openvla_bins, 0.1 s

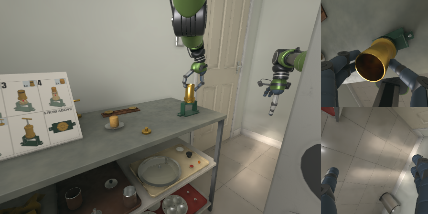R 583 -21 796, 14 72 68, 35 -68 65, 126, tips 0 -75 146, 12 74 147, -12 74 147. L 176 -117 866, -36 90 26, 93 32 17, 48, tips 0 33 145, 12 -32 147, -12 -32 147. Base. Camera 1093, 0 -95 -30

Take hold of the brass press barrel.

128 128 128 128 128 128 255 128 128 128 128 128 128 128 128 128 128 128 128 128 170 142 67 128 128 128 128 128 128 128 128 128 128 128 128
